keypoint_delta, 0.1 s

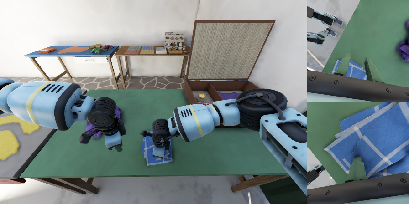R 30 563 231, -1 100 0, 19 1 98, 0. L -152 438 215, 1 100 0, -36 1 93, 37. Base. Head 0 41. Camera 1378, 0 66 75, 100 0 0

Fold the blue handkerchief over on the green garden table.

R504502484500500498500500498 L500500500 B500500500 E500500
